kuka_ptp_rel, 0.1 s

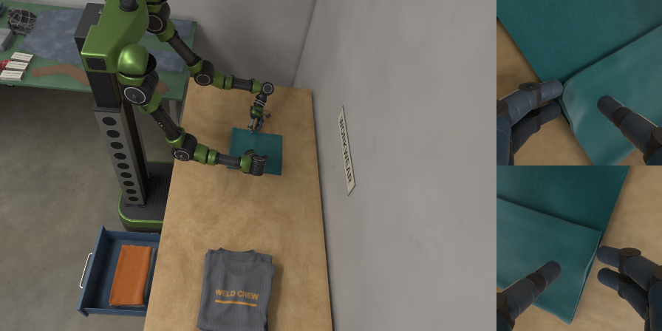R joints 9 19 70 56 -107 72, 558 -168 850, 0 31 -95, 26 -92 -30, 33, tips 0 -26 145, 12 24 146, -12 24 146. L joints -2 30 55 50 -108 55, 596 79 850, 1 -31 -95, -63 -74 24, 33, tips 0 26 146, 12 -24 147, -12 -25 147. Torso joints 683. Base. Camera 383 -1261 2432, 9 56 -82, 99 -1 10

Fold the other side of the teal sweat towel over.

R: GRIP(32.2)
L: GRIP(32.8)
